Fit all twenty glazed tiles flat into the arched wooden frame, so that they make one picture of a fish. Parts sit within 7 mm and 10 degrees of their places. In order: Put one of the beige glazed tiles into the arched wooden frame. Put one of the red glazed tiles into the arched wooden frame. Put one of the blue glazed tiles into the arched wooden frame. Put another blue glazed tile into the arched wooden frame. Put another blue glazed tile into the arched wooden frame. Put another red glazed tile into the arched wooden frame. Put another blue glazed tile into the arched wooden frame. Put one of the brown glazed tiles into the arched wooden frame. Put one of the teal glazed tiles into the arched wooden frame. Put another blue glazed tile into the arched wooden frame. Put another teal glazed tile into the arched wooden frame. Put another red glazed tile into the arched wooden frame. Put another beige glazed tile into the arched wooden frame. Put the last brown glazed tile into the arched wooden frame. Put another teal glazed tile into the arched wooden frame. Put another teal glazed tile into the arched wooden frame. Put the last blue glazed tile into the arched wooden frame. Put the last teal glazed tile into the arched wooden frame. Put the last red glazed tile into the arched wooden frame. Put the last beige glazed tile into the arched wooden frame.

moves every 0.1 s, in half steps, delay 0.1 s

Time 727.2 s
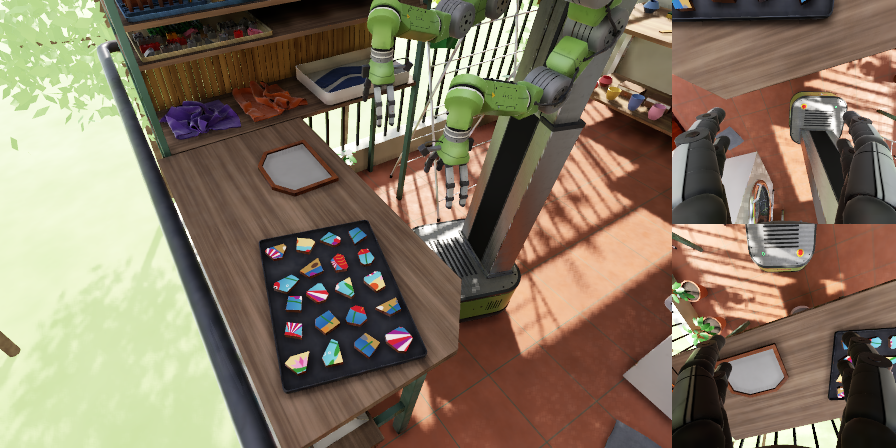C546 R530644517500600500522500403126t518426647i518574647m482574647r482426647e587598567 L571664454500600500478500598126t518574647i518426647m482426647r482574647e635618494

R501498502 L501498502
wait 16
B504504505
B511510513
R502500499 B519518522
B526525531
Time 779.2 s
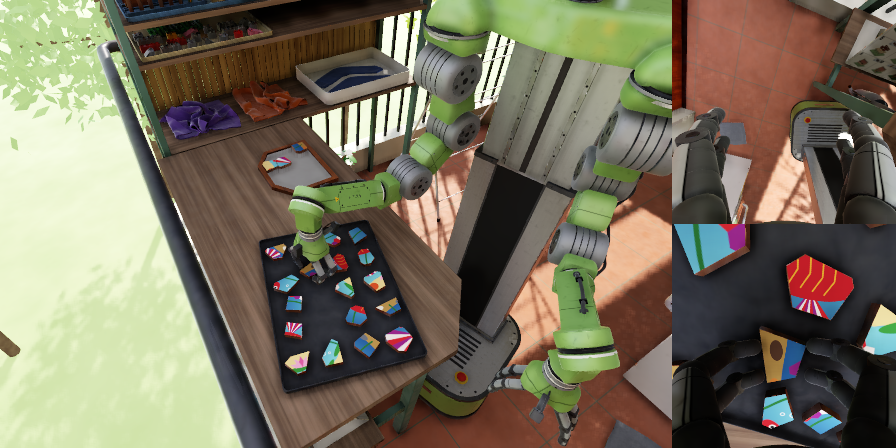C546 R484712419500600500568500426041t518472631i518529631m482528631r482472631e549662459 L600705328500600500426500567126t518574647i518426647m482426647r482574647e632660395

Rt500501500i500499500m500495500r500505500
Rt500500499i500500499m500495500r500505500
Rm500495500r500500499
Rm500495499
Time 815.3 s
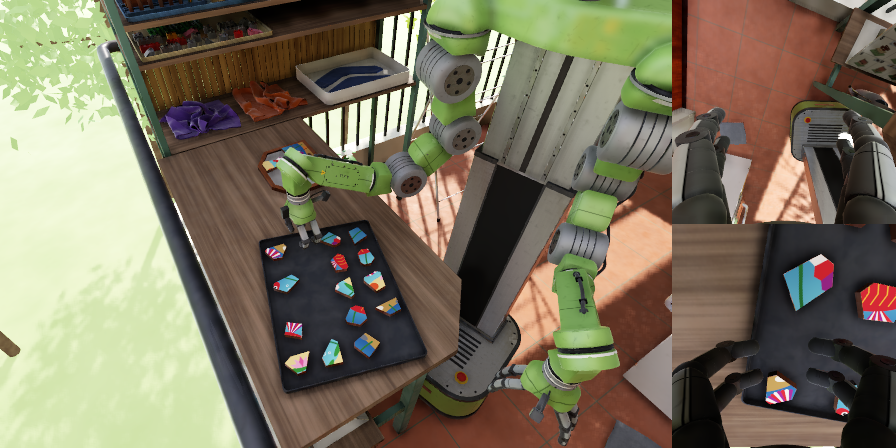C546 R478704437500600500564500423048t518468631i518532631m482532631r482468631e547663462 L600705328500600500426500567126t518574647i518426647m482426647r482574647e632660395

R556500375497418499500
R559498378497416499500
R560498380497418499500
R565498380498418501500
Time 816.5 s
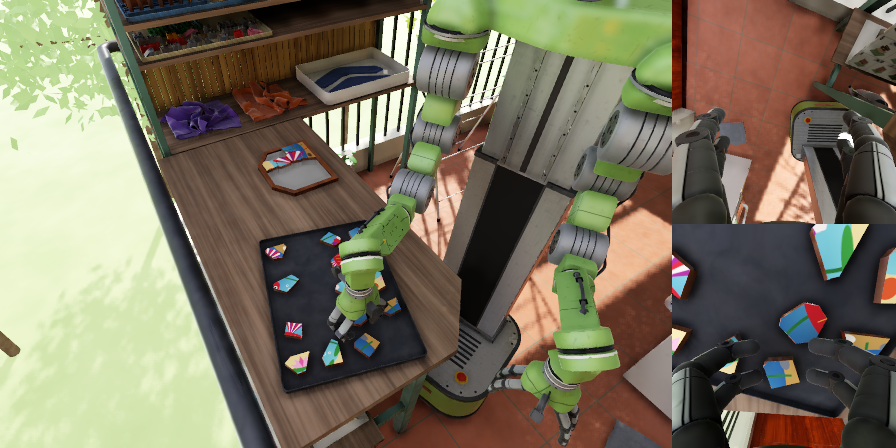C546 R515705370500600501573500568048t518468631i518532631m482532631r482468631e548657437 L600705328500600500426500567126t518574647i518426647m482426647r482574647e632660395

R518508469498478501500
R510508484498488501500
R504504491498494501500
hold
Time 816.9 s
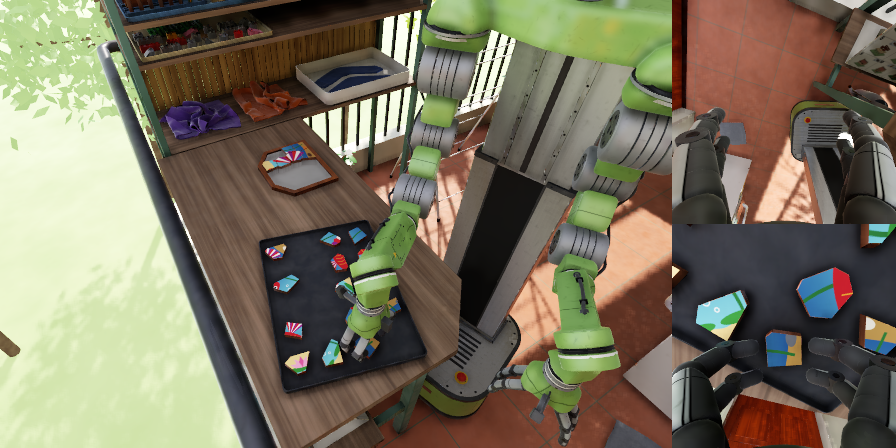C546 R518707364500600500563500578048t518468631i518532631m482532631r482468631e548657434 L600705328500600500426500567126t518574647i518426647m482426647r482574647e632660395

hold
R499498503499500498500
hold
hold
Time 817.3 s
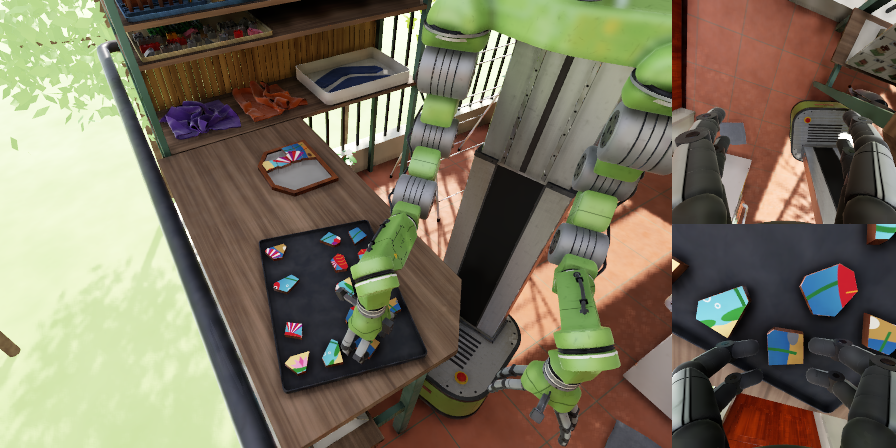C546 R518707363500600500562500578048t518468631i518532631m482532631r482468631e548656434 L600705328500600500426500567126t518574647i518426647m482426647r482574647e632660395

hold
hold
hold
R500500504
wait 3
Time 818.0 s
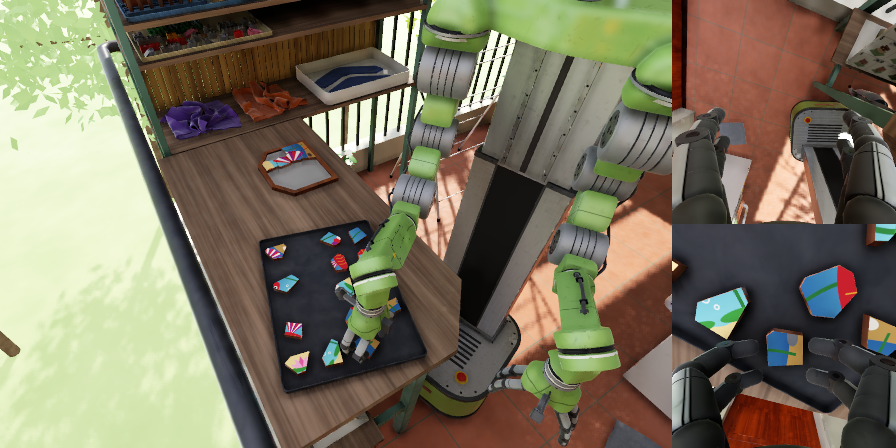C546 R518707364500600500562500578048t518468631i518532631m482532631r482468631e548657434 L600705328500600500426500567126t518574647i518426647m482426647r482574647e632660395

R502504504
R502512504
R502518504
R502520504
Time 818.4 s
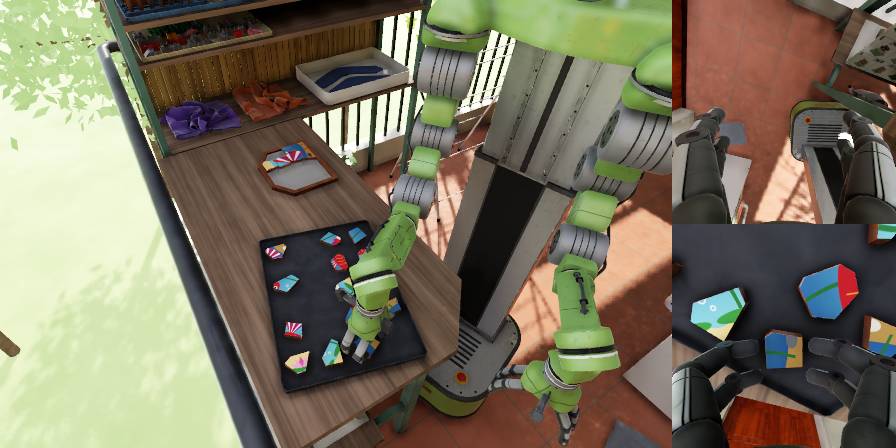C546 R518709364500600500562500578048t518468631i518532631m482532631r482468631e548657434 L600705328500600500426500567126t518574647i518426647m482426647r482574647e632660395

R502518504
R501512502t500502500i500497500m500497500r500502500
Rt500504500i500495500m500495500r500504500
Rm500495500
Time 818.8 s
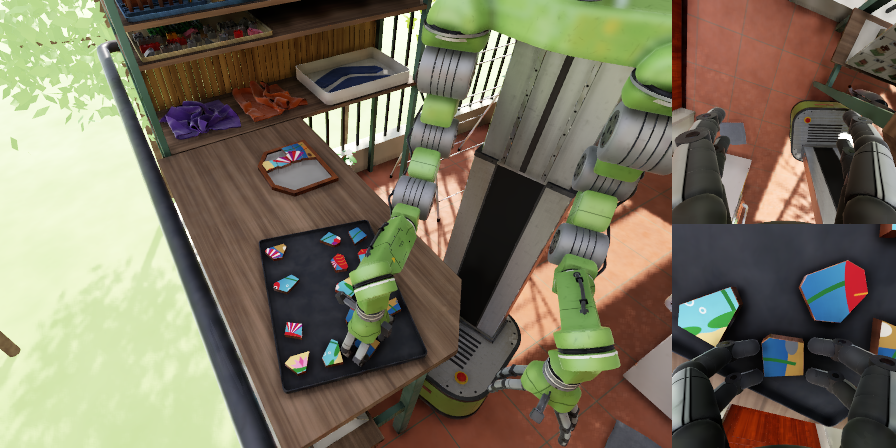C546 R518712364500600500562500578044t518470631i518530631m482530631r482470631e548659435 L600705328500600500426500567126t518574647i518426647m482426647r482574647e632660395

Rt500504500i500495500m500495500r500506500
Rt500505500i500495500m500499500r500505500
Rt500500499i500495500r500500499
Rt500501498i500497498m500496498r500503498
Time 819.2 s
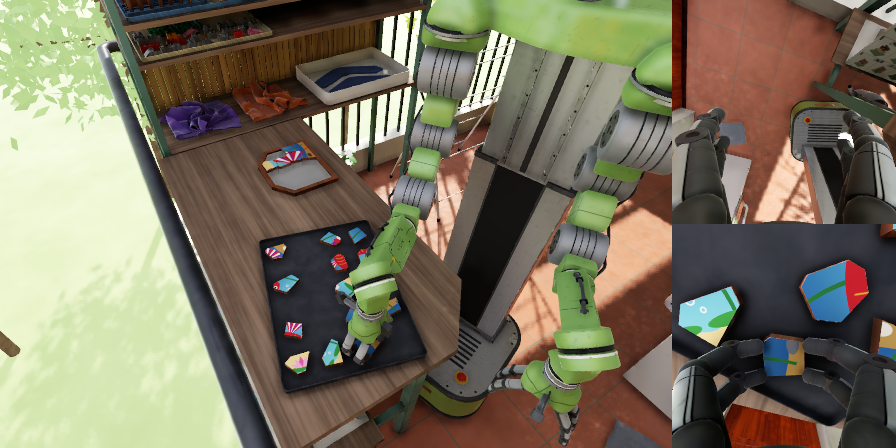C546 R518712364500600500562500578037t518473632i518526631m482527631r482473631e548658435 L600705328500600500426500567126t518574647i518426647m482426647r482574647e632660395

Rt500503497i500494497m500493497r500506497
Rm500494498r500507498
R499490503i500494498m500493498r500508498
R499480503t500505498i500493497m500492497r500509497
R495472507i500492497m500491497r500510497
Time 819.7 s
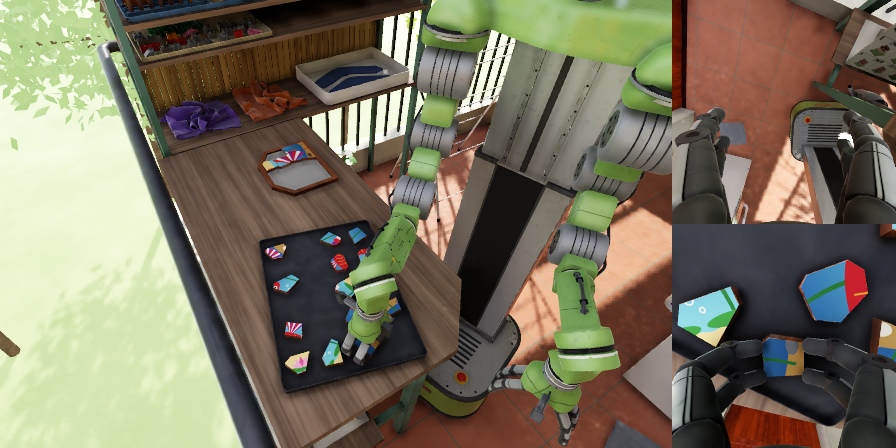C546 R518711364500600500562500578037t518472630i518526631m482527631r482472631e548658435 L600705328500600500426500567126t518574647i518426647m482426647r482574647e632660395

R488468515501500502500t500506498i500491496m500490496
R469470536501502502500i500490496m500489496r500511496
R447476558500506500500t500507498i500489496m500488496r500512496
R425486583500508500500t500508497i500488495m500487495r500513495e488492542 Le499502498
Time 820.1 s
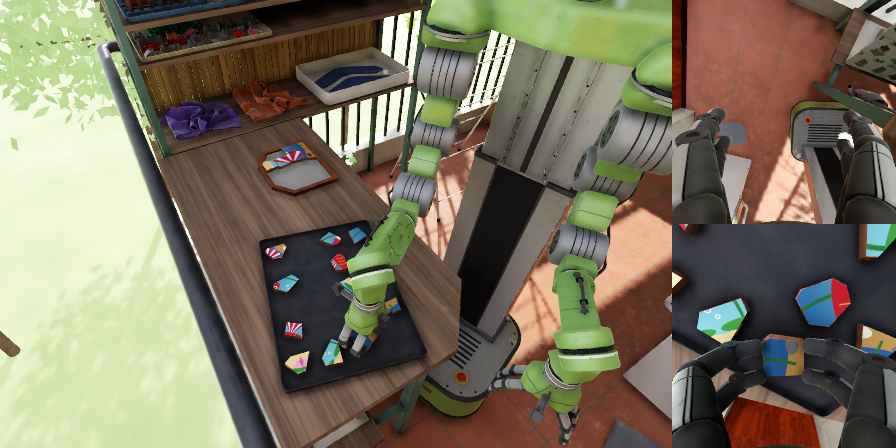C546 R514705369499600500563501578037t518472631i518526630m482527630r482472631e547657438 L600705327500600500426500567126t518574647i518426647m482426647r482574647e632660395

R415492597500508500500
R414496609500508500500t501509496i500487494m500486494r500515494
R418500613502510499500
R424500615503510501500
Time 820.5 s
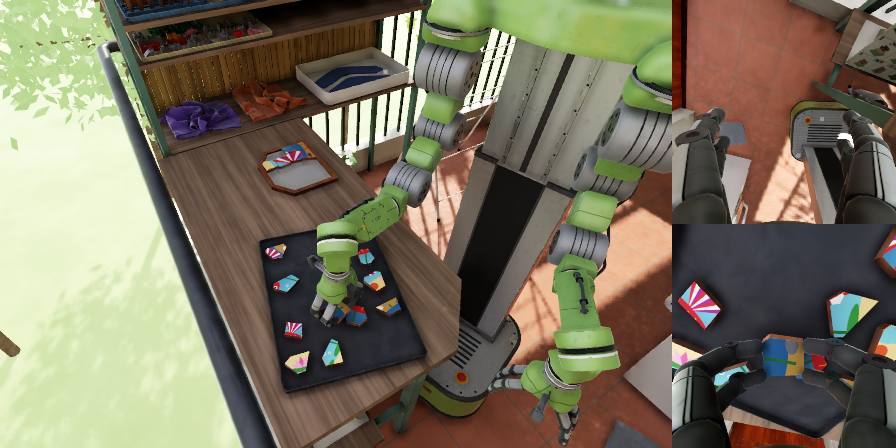C546 R497704389500600499567501574037t519472631i518526631m482527631r482472631e545656448 L600705328500600500426500567126t518574647i518426647m482426647r482574647e632660395

R430500618501510502500
R437498624501510502500
R444498627503510501500
R452500630503508501500
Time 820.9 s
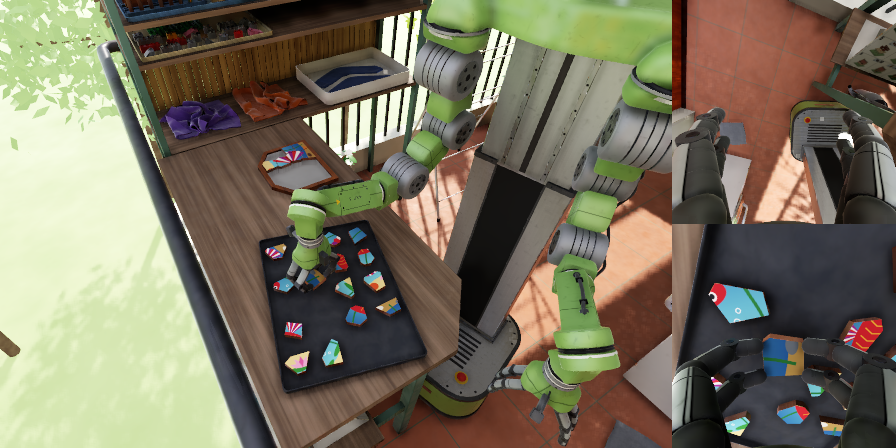C546 R484704409500600499572501569037t519473631i518526631m482527631r482472631e545656455 L600705328500600500426500567126t518574647i518426647m482426647r482574647e632660395

R457500632501508502500
R465500634501510502500
R473500637503510501500
R483500639503510501500
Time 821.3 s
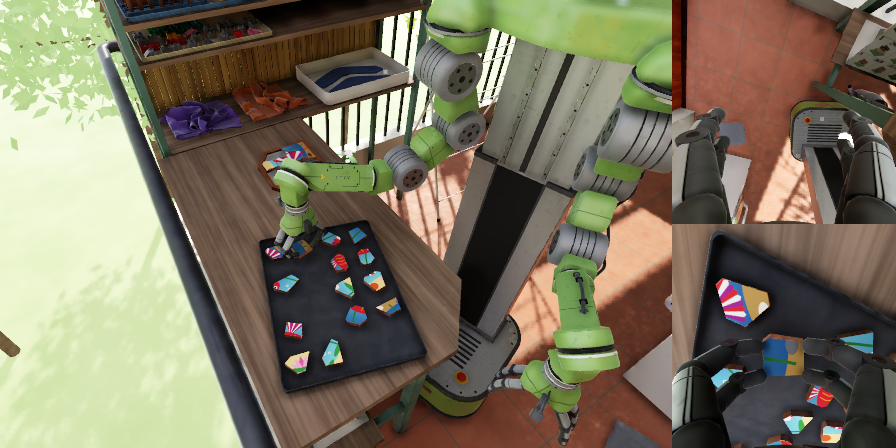C546 R474704439500600499577501564037t519473631i518526631m482527631r482472631e546656464 L600705328500600500426500567126t518574647i518426647m482426647r482574647e632660395

R490498640503508501500
R501498639502508499500
R508498639502510499500
R517500639503510501500
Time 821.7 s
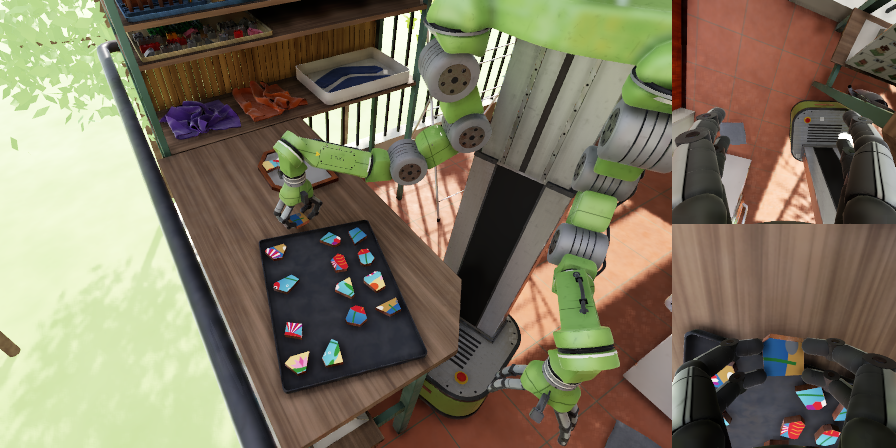C546 R472704467500600499581501559037t519473631i518526631m482527631r482472631e548655469 L600705328500600500426500567126t518574647i518426647m482426647r482574647e632660395

R523500638503510501500
R532500634503510501500
R539500630502508499500
R544502621502508499500
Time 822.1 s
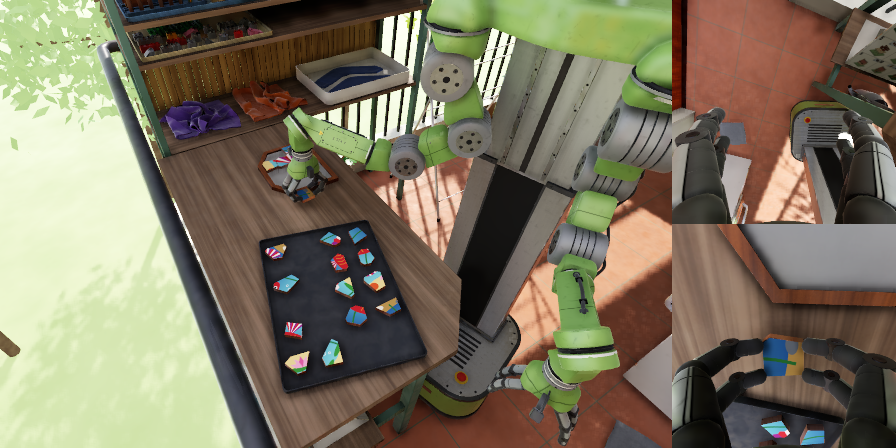C546 R476704495499600499585501553037t519473631i518526631m482527631r482472631e549654473 L600705328500600500426500567126t518574647i518426647m482426647r482574647e632660395

R543502611502508499500
R541506594502506499500
R534508575502506499500
R524510553
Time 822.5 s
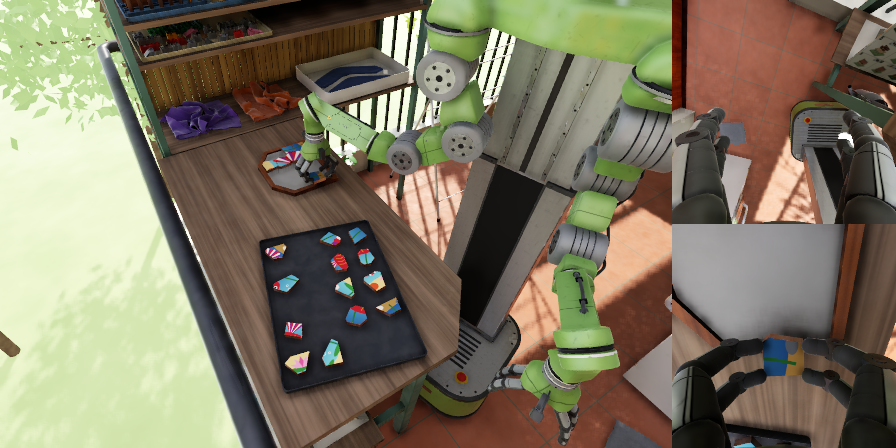C546 R484705514500600499587501549037t519473631i518526631m482527631r482472631e549654476 L600705328500600500426500567126t518574647i518426647m482426647r482574647e632660395

R516508537503502501500
R510506520
R505504511
hold
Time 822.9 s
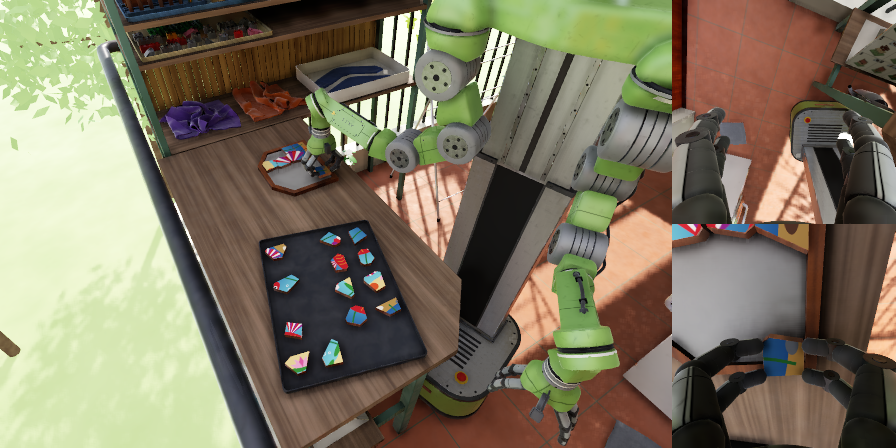C546 R487707523499600499588501548037t519473631i518526631m482527631r482472631e549654478 L600705328500600500426500567126t518574647i518426647m482426647r482574647e632660395

R503500501
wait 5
R502498499
Rt499508497i501487495m501486494r501515494
Ri501487495m501486494r501515494
Ri501487494m501486494r501515494
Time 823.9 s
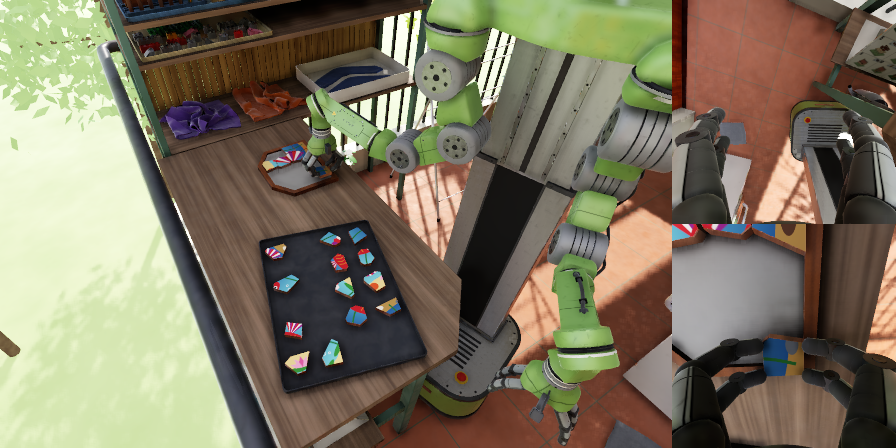C546 R487707523499600500588501548037t518472631i518526631m482527631r482473631e549654478 L600705328500600500426500567126t518574647i518426647m482426647r482574647e632660395

Ri501487494m501486494r501515494
Ri501487494m501486494r501515494
R503502501500502500500i501487494m501486494r501515494
R503504501i501487494m501486494r501515494
R503506501500502500500i501487494m501486494r501515494
R503506501i501487494m501486494r501515494
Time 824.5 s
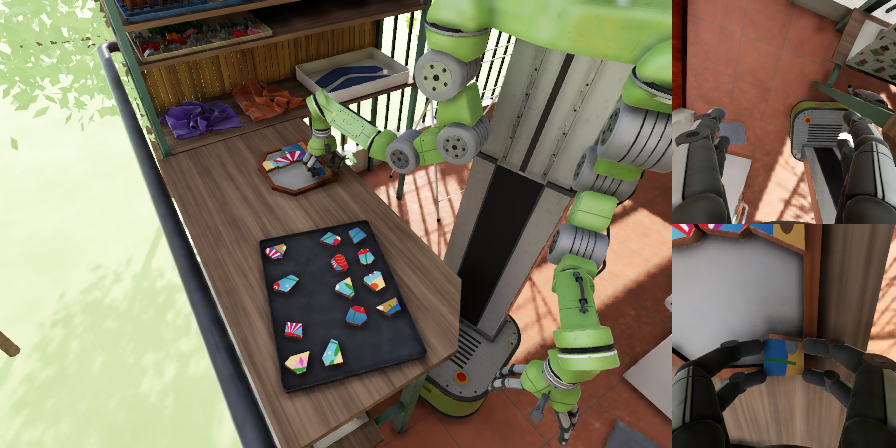C546 R488708523500600500588500547037t518472631i518526631m482527631r482473631e549655478 L600705328500600500426500567126t518574647i518426647m482426647r482574647e632660395

R503508501i501487494m501486494r501515494
R501510502i501487494m501486494r501515494
R502510499i501487494m501486494r501515494
R504510498i501487494m501486494r501515494
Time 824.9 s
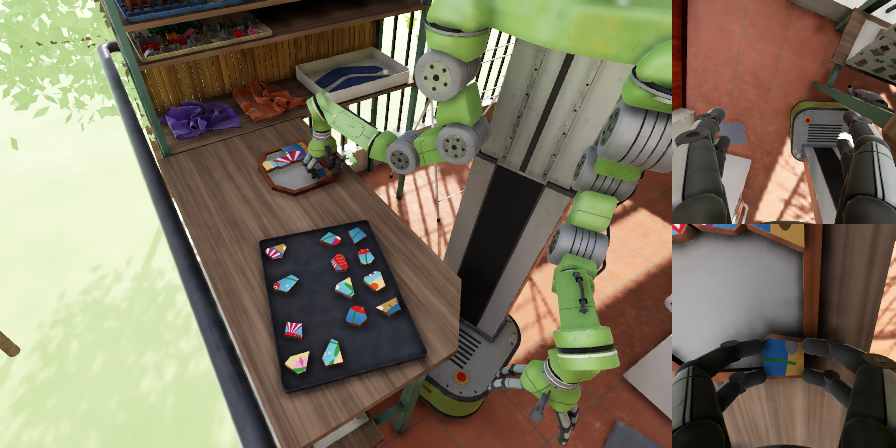C546 R488710523500600500589500547037t518472631i518526631m482527631r482473631e549656478 L600705328500600500426500567126t518574647i518426647m482426647r482574647e632660395

R504506500i501487494m501486494r501515494
R503504501i501487494m501486494r501515494
Ri501487494m501486494r501515494
R502500499i501487494m501486494r501515494
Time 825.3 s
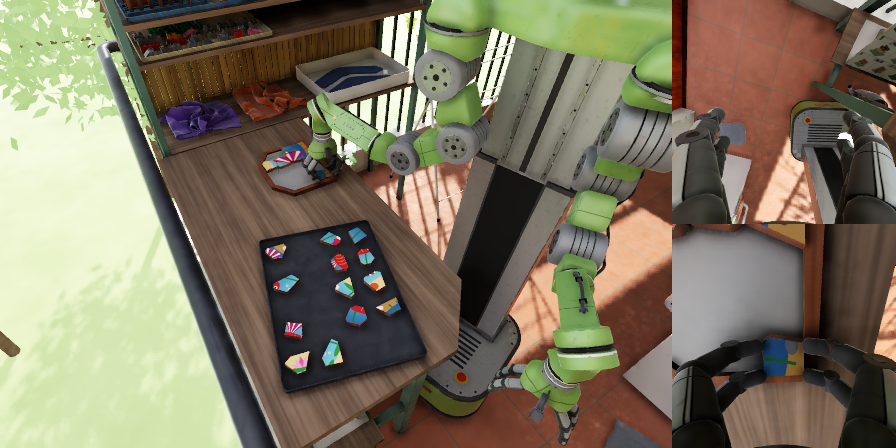C546 R488711523500600500589501546037t518472631i518526631m482527631r482472631e550656478 L600705328500600500426500567126t518574647i518426647m482426647r482574647e632660395

Ri501487494m501486494r501515494
Rt500504498i501493497m501493497r501508497
Rt500499500i500499500m500499500r500501500
R502496499i500501500m500501500r500499500
R502490499502500499500t500498500i500502500m500502500r500498500
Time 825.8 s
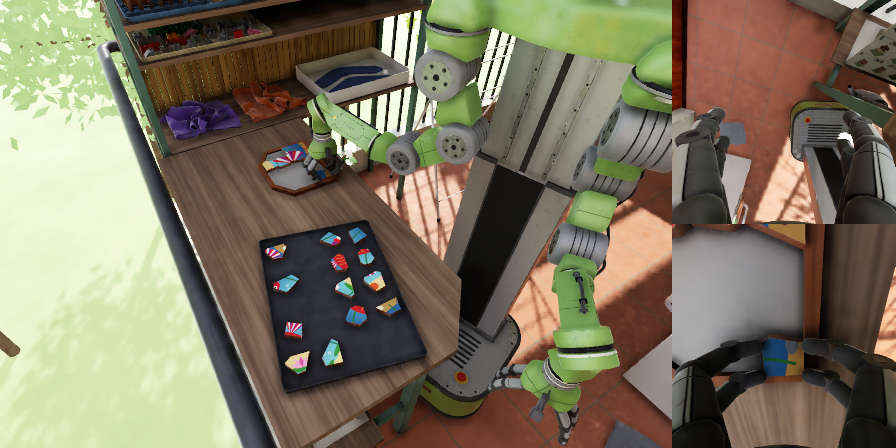C546 R488711523500600500589501546038t518472631i518526631m482527631r482472631e550656478 L600705328500600500426500567126t518574647i518426647m482426647r482574647e632660395

R499482498t500497500i500503500m500503500r500497500
R493476495500502500500i500504500m500503500
R476478479500508500500t500503500i500499500m500498500r500502500
R452482459500516500500
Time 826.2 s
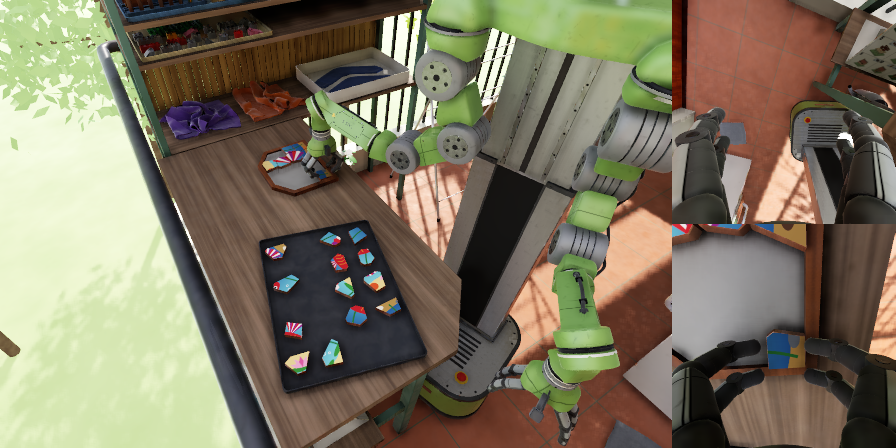C546 R487708522500600500589500545043t518469631i518529631m482530631r482470631e549655478 L600705328500600500426500567126t518574647i518426647m482426647r482574647e632660395

R433486431500524500500i500498500
R423492407500532500500
R429496386500534500500
R439498376498534501500
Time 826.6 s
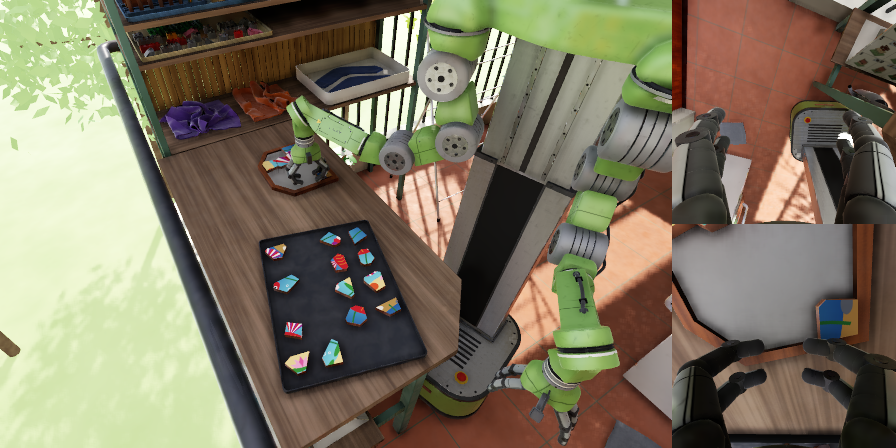C546 R471706504501600501597499525037t518473631i518527631m482527631r482473631e542655476 L600705328500600500426500567126t518574647i518426647m482426647r482574647e632660395

R455498368498536501500
R467498364498536501500
R483500361498536501500
R494498360499536503500
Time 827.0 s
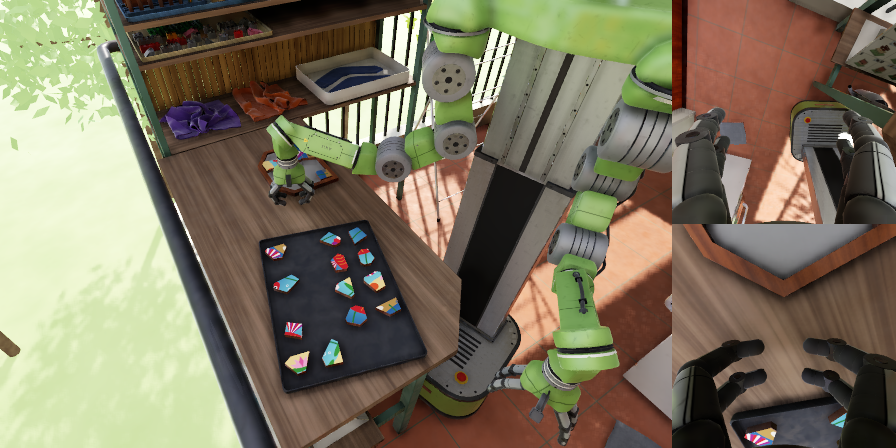C546 R464705476501600501600499501037t518473631i518527631m482527631r482473631e539657470 L600705328500600500426500567126t518574647i518426647m482426647r482574647e632660395

R509498359498536501500
R519498360496534502500
R531500363496534502500
R541500365498536501500
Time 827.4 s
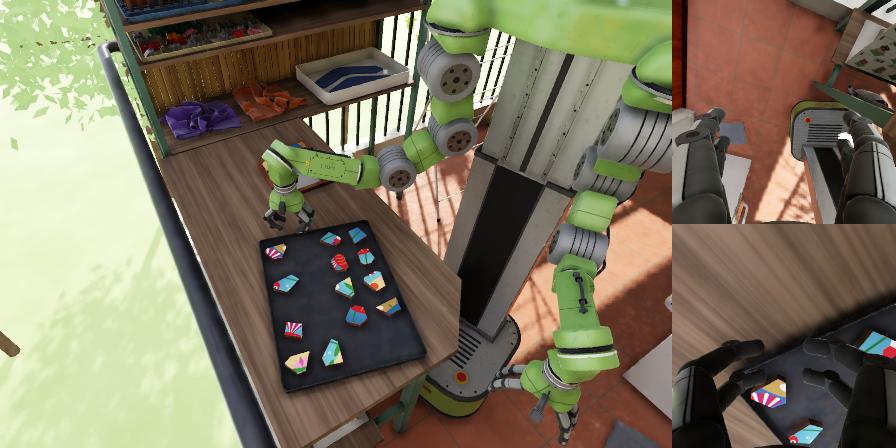C546 R467706447500600501597500476037t518473631i518527631m482527631r482473631e541660463 L600705328500600500426500567126t518574647i518426647m482426647r482574647e632660395

R552498368497536499500
R562498374497536499500
R573500380497534499500
R582500387498534501500
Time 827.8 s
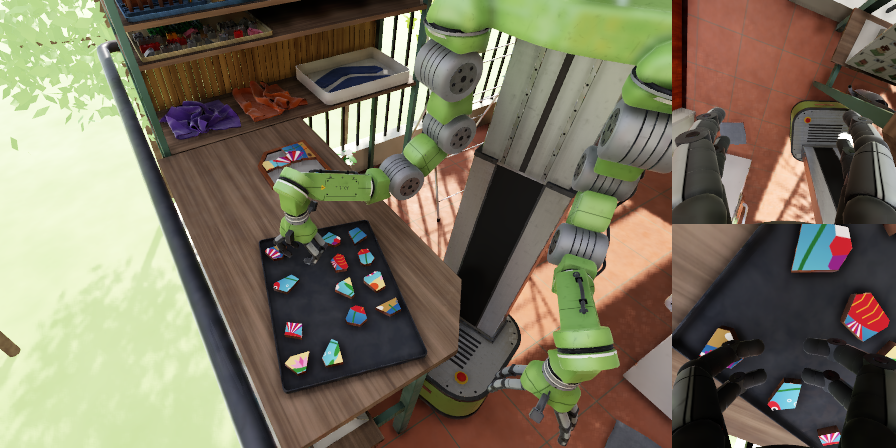C546 R477705424500600501589500455037t518473631i518527631m482527631r482473631e543661459 L600705328500600500426500567126t518574647i518426647m482426647r482574647e632660395

R591498393497536499500
R602498401497536499500
R610498413497536499500
R618500424499534498500
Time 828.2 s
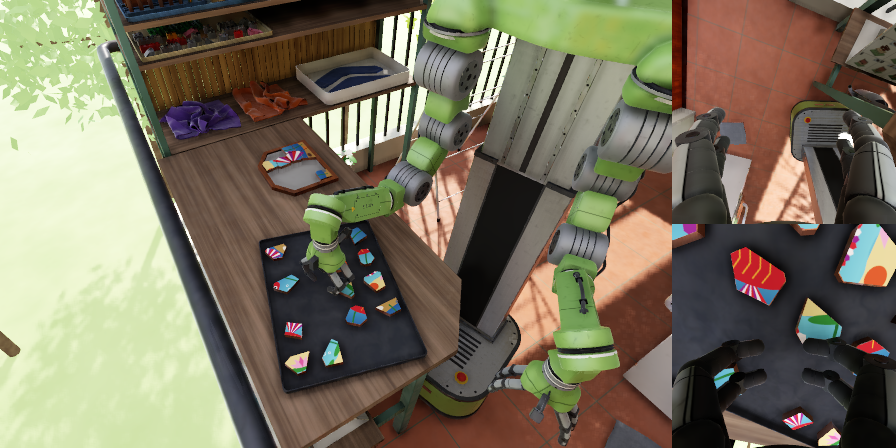C546 R497705403500600501575501434037t518473631i518527631m482527631r482473631e548664455 L600705328500600500426500567126t518574647i518426647m482426647r482574647e632660395

R619500439499534498500
R616502455499532498500
R606504471497528499500
R590506483497522499500
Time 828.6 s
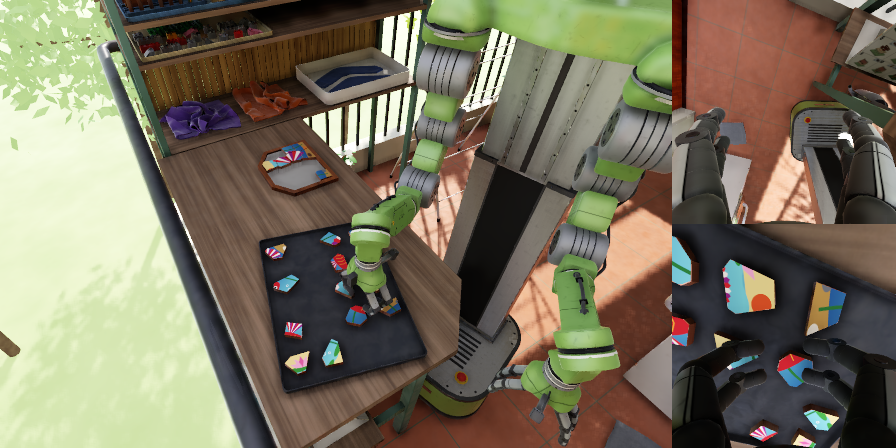C546 R520706391499600501558501419037t518473631i518527631m482527631r482473631e555667455 L600705328500600500426500567126t518574647i518426647m482426647r482574647e632660395

R571508493498516496500
R548510498498512496500
R530508501499508498500
R516506501
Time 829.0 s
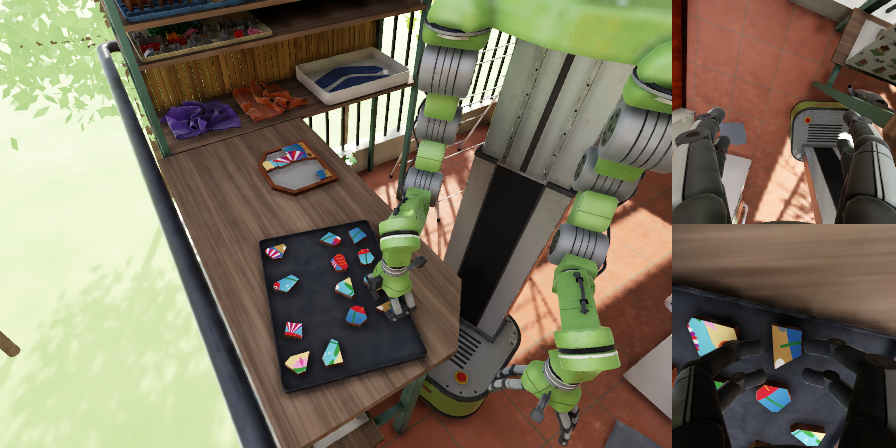C546 R534708389500600500548500412037t518473631i518527631m482527631r482473631e559669458 L600705328500600500426500567126t518574647i518426647m482426647r482574647e632660395

hold
R504500503
hold
R501500502
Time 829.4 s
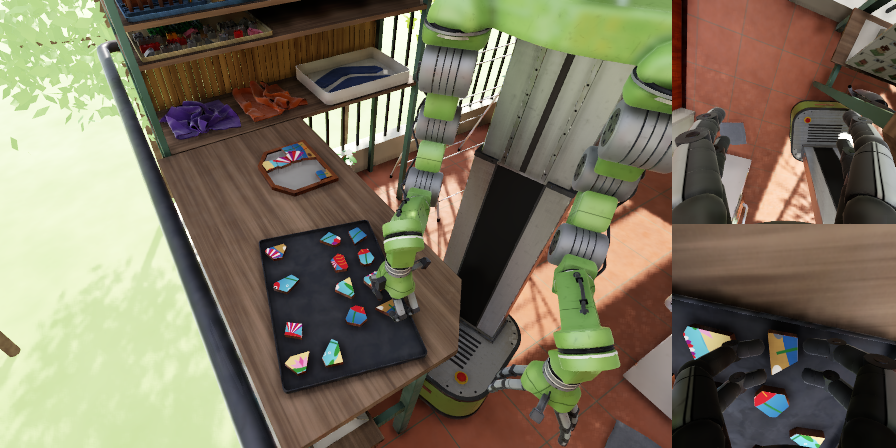C546 R535708389500600500548500412037t518473631i518527631m482527631r482473631e559670458 L600705328500600500426500567126t518574647i518426647m482426647r482574647e632660395

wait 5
R500498504
hold
hold
hold
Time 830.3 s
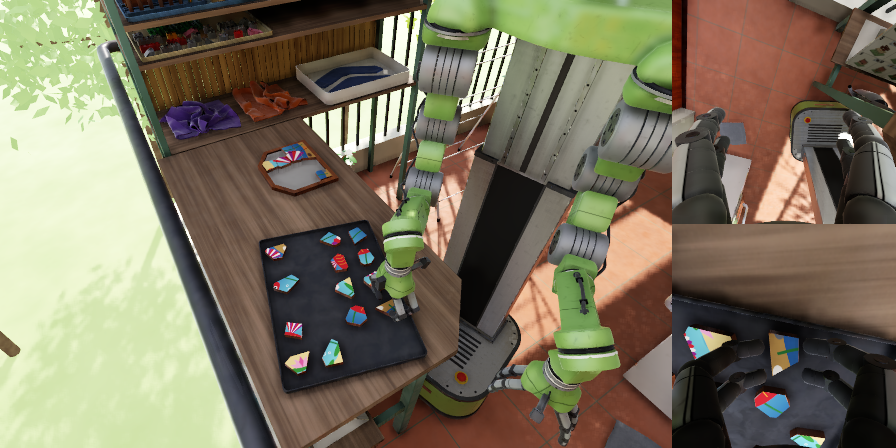C546 R535708390500600500548500412037t518473631i518527631m482527631r482473631e559670459 L600705328500600500426500567126t518574647i518426647m482426647r482574647e632660395

R501504502500502500500
R502510504
R504514503
R503516501
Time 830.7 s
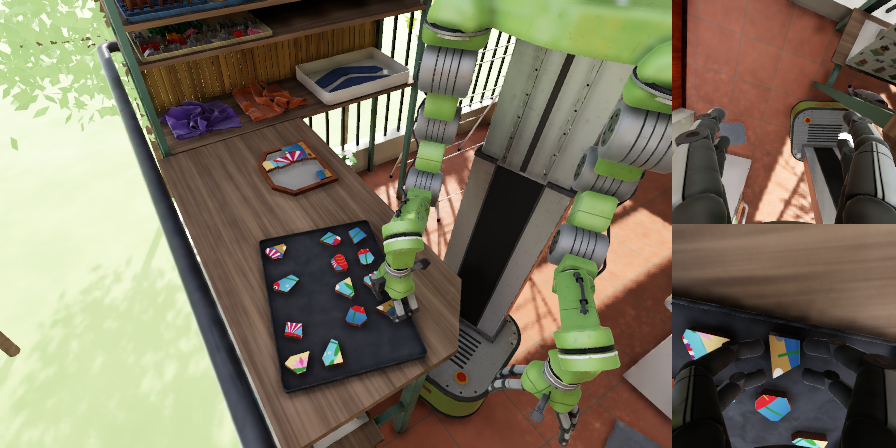C546 R535710390500600500547500412037t518473631i518527631m482527631r482473631e559670459 L600705328500600500426500567126t518574647i518426647m482426647r482574647e632660395

R501514502
R501510502t500501500i500497500m500497500r500503500
Rt500503500i500495500m500495500r500505500
Rt500503500i500495500m500495500r500505500
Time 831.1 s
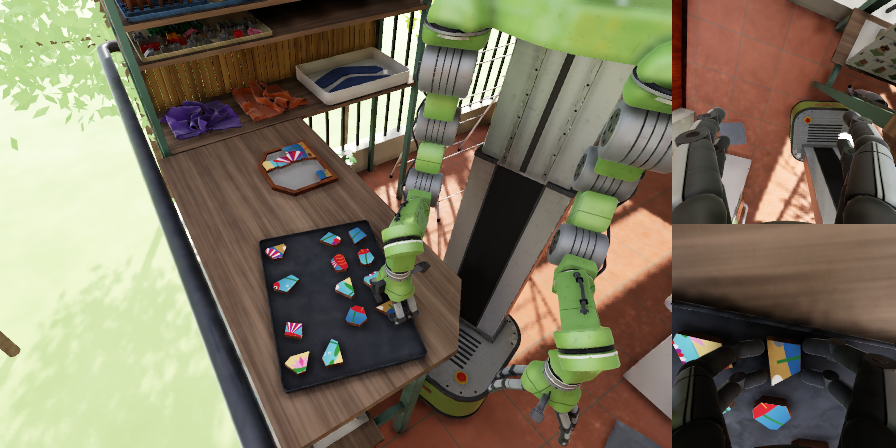C546 R535712390500600500547500412034t518474631i518525631m482524631r482475631e559671459 L600705328500600500426500567126t518574647i518426647m482426647r482574647e632660395

Rt500504500i500495500m500495500r500505500
Ri500495500m500495500r500505500
Rt500498499i500499499m500499499r500501499
Rt500501498i500495497m500494497r500506497
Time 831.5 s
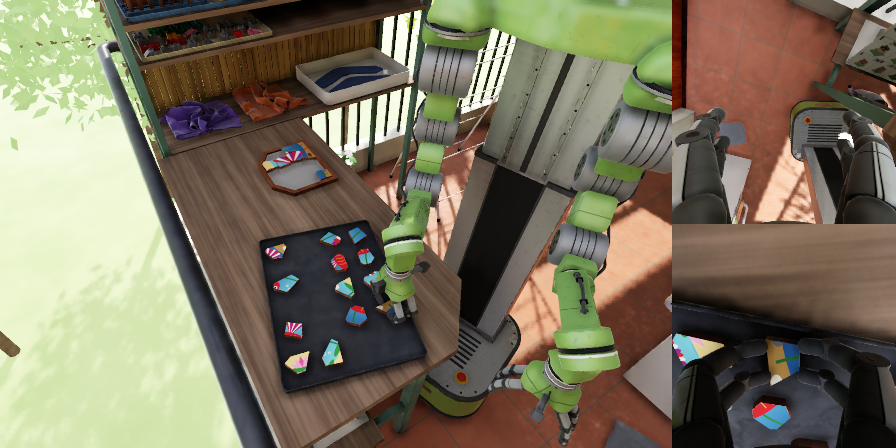C546 R535712390500600500547500412029t518477631i518521631m482522631r482478631e559671459 L600705328500600500426500567126t518574647i518426647m482426647r482574647e632660395

R499502503t500502498
R499498503i500494498m500494497r500507497
R499490503t500503499i500494497m500493497r500508497
R499480503t500504499i500493497m500492497
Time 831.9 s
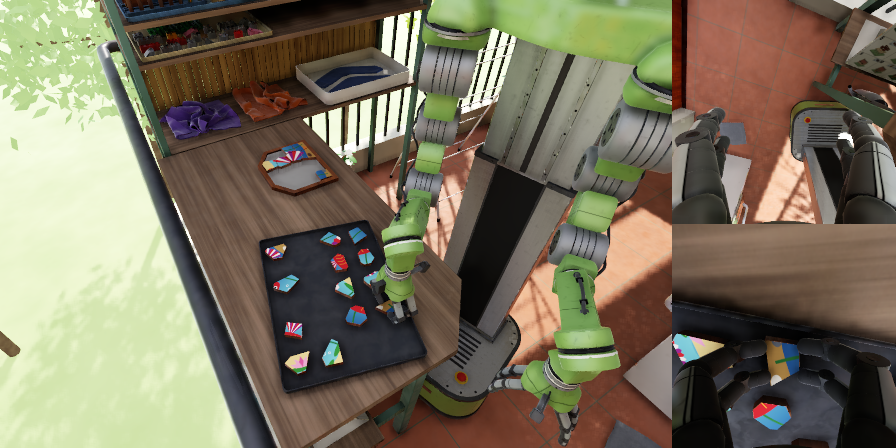C546 R535712390500600500547500412029t518476630i518521630m482522631r482477631e559671459 L600705328500600500426500567126t518574647i518426647m482426647r482574647e632660395

R494472501500502500500t500504498i500492496m500491496r500509496
R484470504500504500500t500505498i500491496m500490496r500510496
R454472507500512500500i500490496m500489495r500511495
R423478517500518500500t500506497i500489495r500512494
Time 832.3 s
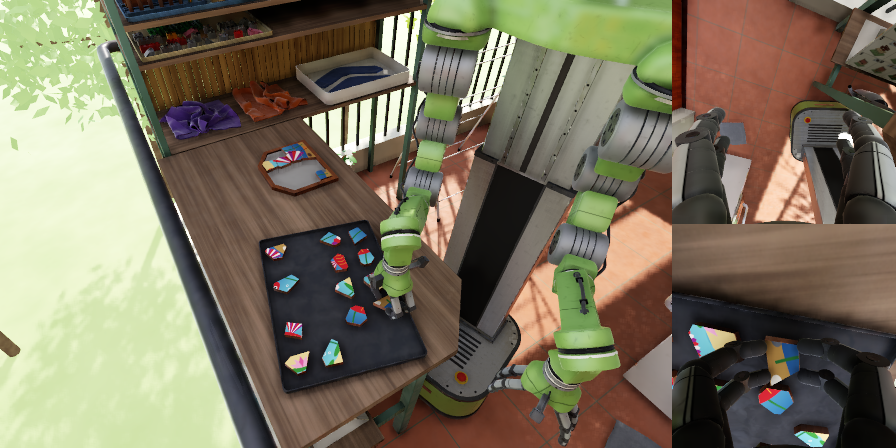C546 R531706390500600500544500410029t518476630i518521630m482522631r482477631e558669458 L600705328500600500426500567126t518574647i518426647m482426647r482574647e632660395

R394486529500526500500t500507497m500488494r500513494
R380492543500530500500i500488494m500487494r500514494
R376496556501532502500
R381498570501532502500
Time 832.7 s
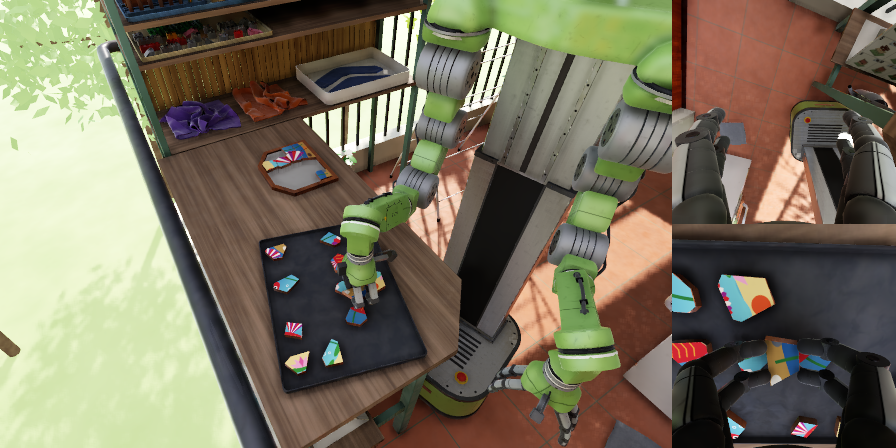C546 R508704398501600500525500403028t518476630i518521630m482522631r482477631e552667455 L600705328500600500426500567126t518574647i518426647m482426647r482574647e632660395

R389498581501534502500
R395498589501534502500
R404500598501532502500
R410500606501532502500
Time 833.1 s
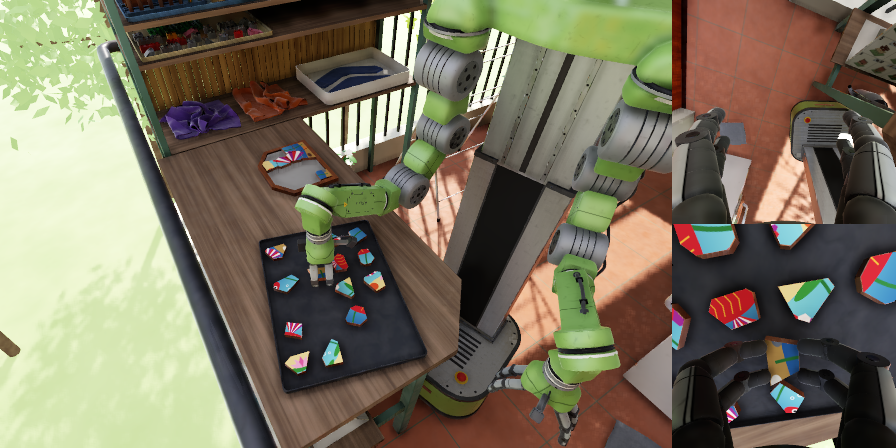C546 R488704412501600500505500400028t518476630i518521630m482522631r482477631e547666456 L600705328500600500426500567126t518574647i518426647m482426647r482574647e632660395

R421500614502534504500
R428498619502534504500
R437498624501532502500
R445498626501532502500
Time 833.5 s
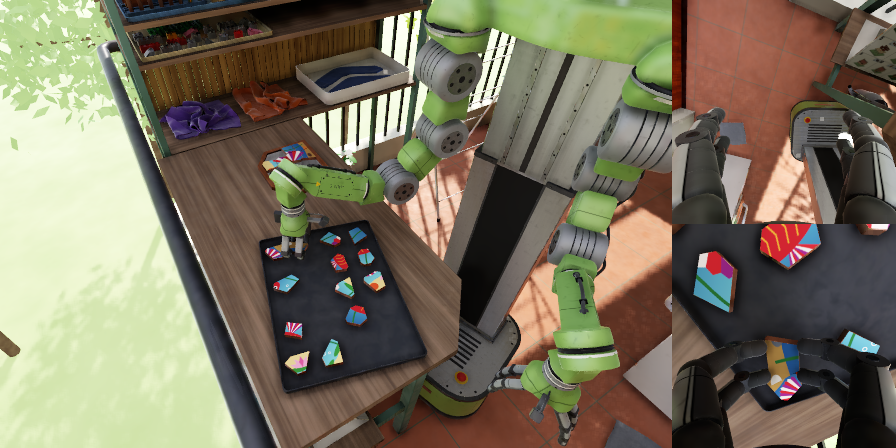C546 R470704439501600499479499402028t518476630i518521630m482522631r482477631e539666461 L600705328500600500426500567126t518574647i518426647m482426647r482574647e632660395

R456498630503532501500
R465498634503534501500
R476498638503534501500
R485500638503534501500
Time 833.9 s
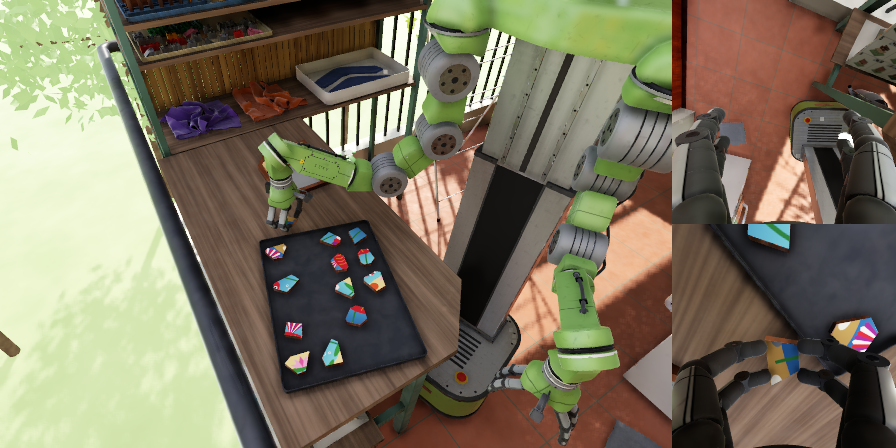C546 R462704465501600499457500410028t518476630i518521630m482522631r482477631e535665468 L600705328500600500426500567126t518574647i518426647m482426647r482574647e632660395

R495498637501532502500
R505498639501532502500
R516498638503532501500
R526498635503532501500
